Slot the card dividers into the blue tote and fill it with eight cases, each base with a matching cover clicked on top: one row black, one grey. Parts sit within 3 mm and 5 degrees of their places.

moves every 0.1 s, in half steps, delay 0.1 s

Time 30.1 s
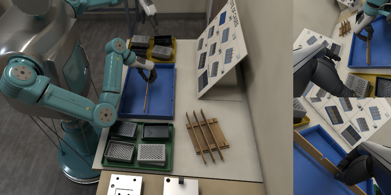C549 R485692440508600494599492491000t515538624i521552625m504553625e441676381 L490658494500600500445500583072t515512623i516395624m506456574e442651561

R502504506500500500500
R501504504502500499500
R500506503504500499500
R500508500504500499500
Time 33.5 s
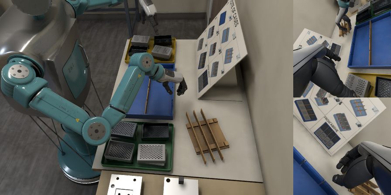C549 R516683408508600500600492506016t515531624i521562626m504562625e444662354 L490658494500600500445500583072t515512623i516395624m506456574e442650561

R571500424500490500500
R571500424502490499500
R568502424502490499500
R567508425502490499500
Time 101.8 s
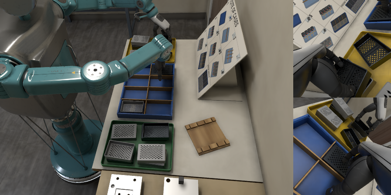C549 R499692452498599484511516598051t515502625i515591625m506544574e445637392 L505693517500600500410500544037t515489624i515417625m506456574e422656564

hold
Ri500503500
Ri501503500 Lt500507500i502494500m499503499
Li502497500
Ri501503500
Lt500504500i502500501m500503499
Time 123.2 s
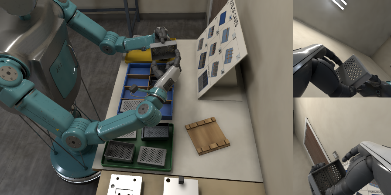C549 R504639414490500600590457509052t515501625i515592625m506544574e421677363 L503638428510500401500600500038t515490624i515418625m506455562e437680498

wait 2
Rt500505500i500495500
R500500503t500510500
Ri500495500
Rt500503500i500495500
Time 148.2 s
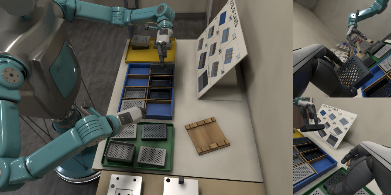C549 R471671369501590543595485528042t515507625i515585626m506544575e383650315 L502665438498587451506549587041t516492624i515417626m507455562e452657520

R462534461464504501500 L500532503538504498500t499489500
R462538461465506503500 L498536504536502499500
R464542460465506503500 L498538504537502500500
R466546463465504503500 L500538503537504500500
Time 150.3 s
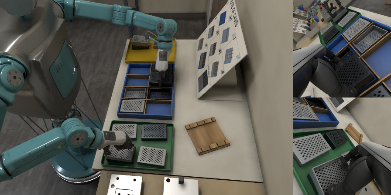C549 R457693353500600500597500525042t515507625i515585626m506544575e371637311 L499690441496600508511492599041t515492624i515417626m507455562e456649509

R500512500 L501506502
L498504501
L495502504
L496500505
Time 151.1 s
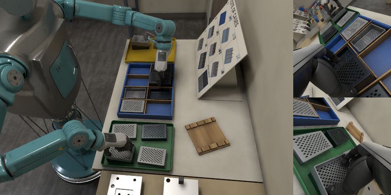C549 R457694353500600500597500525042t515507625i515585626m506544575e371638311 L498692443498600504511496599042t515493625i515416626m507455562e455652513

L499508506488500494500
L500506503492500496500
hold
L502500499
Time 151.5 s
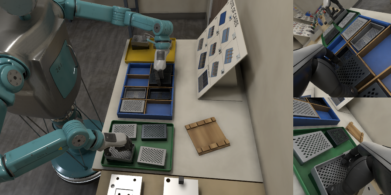C549 R457694353500600500597500525042t515507625i515585626m506544575e371638311 L498693443501600498511501599042t516493625i515416625m507455562e454654517

L504502499500498500500
hold
L502500499
Lt499488499
hold
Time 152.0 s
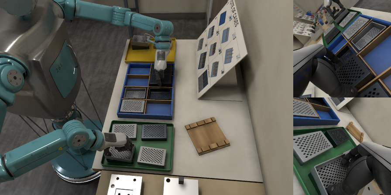C549 R457694353500600500597500525042t515507625i515585626m506544575e371638311 L499693443501600498510502599042t516493625i515416625m507455562e454654516

Rt500493500i502506500m499497499
hold
Rt500493500i502506500
Rt500495500i503504500m500497499
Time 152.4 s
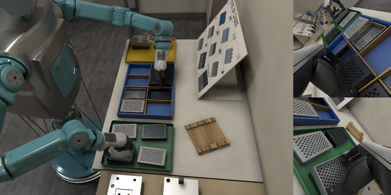C549 R457694353500600500597500525050t515501625i517591626m505541574e371638311 L499693443501600498510502599042t515493624i515416625m507455562e454654516

Ri503503500
Rt501496500i503504500m500497499
Rt501494499i503505500m500497499
Rt501493498i503506499m500498500
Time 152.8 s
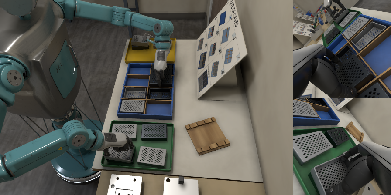C549 R457694353500600500597500525050t515500625i520592626m505537573e371638311 L499693443501600498510502599042t515493624i515416625m507455562e454654516

Rt500495498i503506499
Rm500499501
Rt500495499m500499501
hold
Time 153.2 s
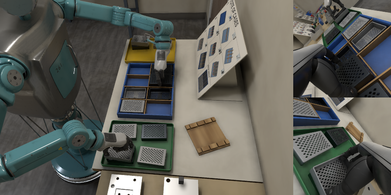C549 R457694353500600500597500525048t516501624i523592626m505536574e371638311 L499693443501600498510501599042t515493624i515416625m507455562e454654516

hold
R500496500 Lt500494500i501506500
R500488500 Lt501500500i500501500
R500472500 Lt500501500i500499500
R500462500 Lt500502500i500498500
R500462500 Lt500502500i500498500
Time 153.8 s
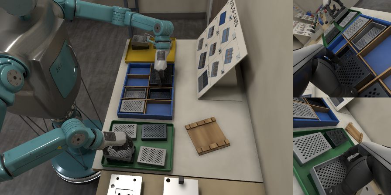C549 R457690353500600500597500525048t516501624i523592626m505536574e371635311 L499693443501600498510501599045t515495624i515414625m507455562e454654516

R500470500 L500498500t500503500i500497500
R500482500 L500488503t500504500i500494500m500501504
L500480507504500499500m500502507
L503482525514500499500m500501509
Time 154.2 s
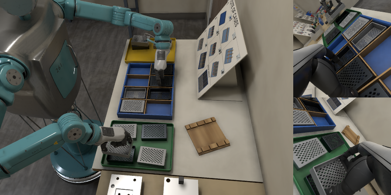C549 R457685353500600500597500525048t516501624i523592626m505536574e371634311 L498691443501600499510501600050t515498624i515410626m507456564e454653517

L506488543523502498500m500501507
L507500544523502498500m500500505
L506508535519502499500
L502518520513502501500
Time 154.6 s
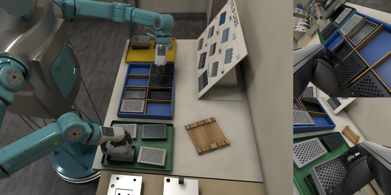C549 R457685353500600500597500525048t516501624i523592626m505536574e371634311 L500690452502599514511486598051t515499624i515408625m507457573e455649518

L500520507
L500518500
L500514500
L501516502
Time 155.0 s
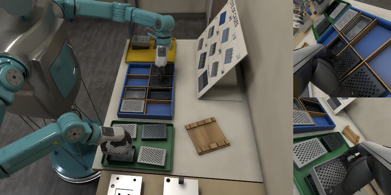C549 R457685353500600500597500525048t516501624i523592626m505536574e371634311 L500692454502599517512483598051t515499624i515409625m507457574e455650518

L501514502
hold
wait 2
Li501498500
R504500499
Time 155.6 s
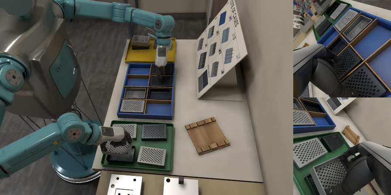C549 R457685353500600500597500525048t516501624i523592626m505536574e371634311 L500692453502599515512484598051t515499624i515409626m507457574e455650518

Li501497500
hold
hold
L498498501i500497499
L498484501
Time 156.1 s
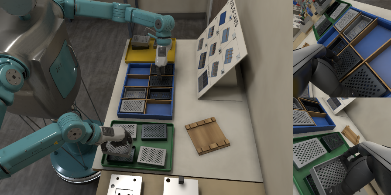C549 R457685353500600500597500525048t516501624i523592626m505536574e371634311 L500692454502599516511484598051t515499624i516408626m507457574e455650518

L500476500
L500474500i500501500e505480504
R500500500 L499468498
L500460500
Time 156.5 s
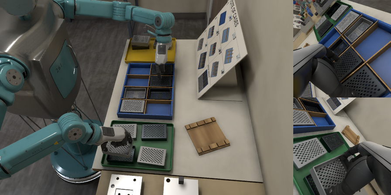C549 R457685353500600500597500525048t516501624i523592626m505536574e371635311 L500687454502598517511483598052t515499624i516406625m507457574e456646518

L500460500
L500470500
L500486500
L500496500
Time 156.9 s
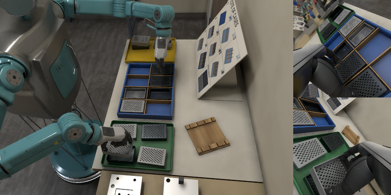C549 R457685353500600500597500525048t516501624i523592626m505536574e371635311 L500680454502598517511483598052t515499624i516407625m507457574e457643518

hold
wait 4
R498500501
hold
hold
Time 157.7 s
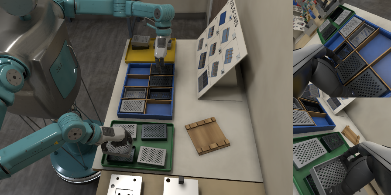C549 R457685353500600500597500525048t516501624i523592626m505536574e371634311 L500680454502598517512483598052t515499624i516407625m507457574e457643518

hold
R505494506504498499500 L502496499494498499500t500504500i500496500
R512488516512498499500 L500490497487498499500t500505500
R521478529520496498500 L501482494478498501500
R530472538528496497500 L501476492470498502500
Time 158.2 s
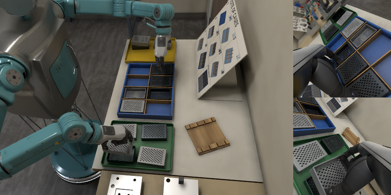C549 R459683356500600506597498526048t516501624i523592626m505536574e373638311 L500678453502599511510489599058t515503624i516403625m507457574e456645520

R535466546533496498500 L501470492466498500500
R538464549536494499500 L501470492463496500500
R539464551538494498500 L501470492461496501500
R539466551536494496500 L501472492462496502500
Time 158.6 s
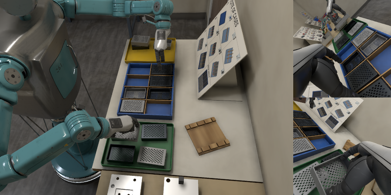C549 R466676367501595531595490528048t516501624i523592626m505536574e381649314 L500672450502599485508515599059t515504624i516403625m507457574e453650526

R537466552536494496500 L501472492464498501500
R537466552538494498500 L501472492463498500500
R539466551538494498500 L502472489463496500500
R539466551538494498500 L502472489464496501500
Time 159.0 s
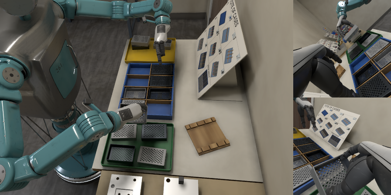C549 R475668379500583556594481529048t516501624i523592626m505536574e390658320 L501665447502591459506541591059t515504624i516403625m507457574e450656528

R537466552538496498500 L500472490462498502500
R539466554536496496500e542530534 L500472490461498501500e484532502
R539466554535494497500 L502474489463496500500
R539466554536494499500 L503474490463496500500
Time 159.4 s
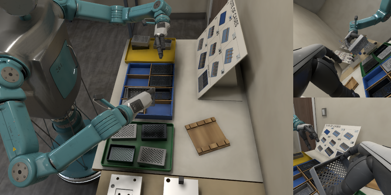C549 R483659391499565576592471526048t516501624i523592626m505536574e400665328 L501658444503576435504565576059t515504624i516403625m507457574e447663528

R539468554538496498500 L502474489461496501500
R540468552538496498500 L501474487461496501500
R539468554536494496500 L499474488463498500500
R539468554536494496500 L501474487464498501500
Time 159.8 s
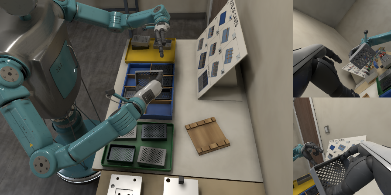C549 R491651403495542591591464521048t516501624i523592626m505536574e410672339 L501652441505555417502583555059t515504624i516403625m507457574e443671524

R539468554538496498500 L501474487464496501500
R539468554536496499500 L501476487463496500500
R536470553533496498500 L501476487463496500500
R533474550532496497500 L502476486461498501500
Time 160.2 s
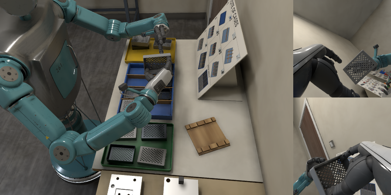C549 R499643415492516598589458514048t516501624i523592626m505536574e418676354 L502645438508531405501595531059t515504624i516403625m507457574e439678515

R526480536525498497500 L502476486464498501500
R516488523516498498500 L501478487467496502500e486514456
R508494511 L499482488476496500500e489510468
L500488493483498500500
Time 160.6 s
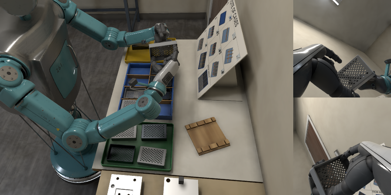C549 R504639423489500599589454510048t516501624i523592626m505536574e422677363 L502639435510505401500600505059t515504624i516403625m507457574e437681505

R500500500
hold
hold
R500500500501500502500
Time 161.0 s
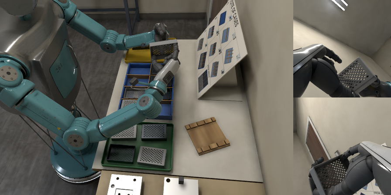C549 R504639423490501599589454509048t516501624i523592626m505536574e422677363 L502638434510500401500600500059t515504624i516403625m507457574e436682504

hold
hold
L499500496t500496500i500505500
L499500488t500494500i500507500
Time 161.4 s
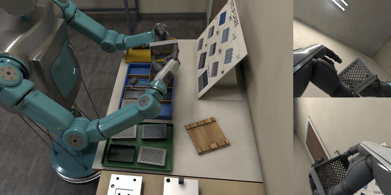C549 R504639423490500599589455509048t516501624i523592626m505536574e422677363 L502638434510500401500600500058t515503624i516404625m507457574e436682504

L500498480500500497500i500507500
L502498476t500495500i500507500
L501500477t500495500i500507500
L502500482t500495500i500507500
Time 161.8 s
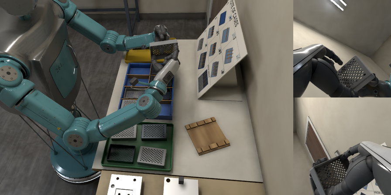C549 R504639423490500599589455509048t516500624i523592626m505536574e422677363 L502638430510500401501600500046t515496624i516413625m507457574e437681500

Lt500495500i500502500
Lt500495500
Lt500498500i500504500
Lt500494500i500509500m500500499
Lt500491500i500513500m500500497
Lt500490500
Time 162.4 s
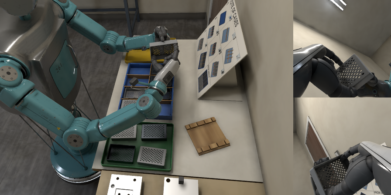C549 R504639423490500599589455509048t516500624i522592626m505536574e422677363 L503638428510500401501600500042t515493624i515416625m507457573e437680500

Lt500489500i501513500m500500497
Lm500500497
Rt500503500i493498499m501508500 Lm500500497
R500500503t500505500i493496499 L500502497m500500497
hold
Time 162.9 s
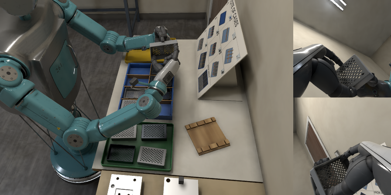C549 R504639423490500599589455509049t516501624i519591626m506539574e422677363 L503638428510500401501600501041t515493624i515417626m507457568e437680500

Rt500505500i498495500 Lm500500497
hold
Rt500508500i500492500m500500498
Rt500511500i501489500m500500497 Lm500499498
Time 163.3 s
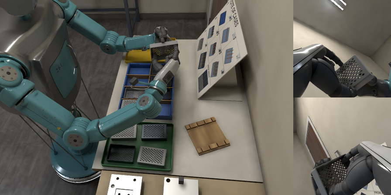C549 R504639423490500599589455509043t516507624i515586625m506543574e422677363 L503638428510500401501600501041t515493625i515417626m507457565e437680499

R501500492t500511500i501490500m500500497
R502500479t500505500i500496500m500500497
R504500460499500498500t499496500i499505500m500500503 L500500503
R503502446496498498500t499491500i499510500 L499500506
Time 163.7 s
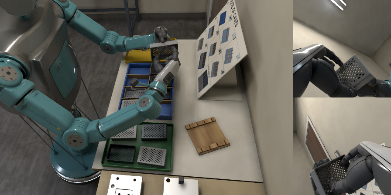C549 R504639420490500599589455509028t516517624i516576625m506543570e422677362 L503638428510500401501600501041t515493625i515417626m507456564e437680500

R502508444491496494500 L496504508506500501500
R500516448486492491500t500495500 L493508510511500502500
R496524461478488486500 L486516508520502500500
R492526471474486484500 L481520504527504500500
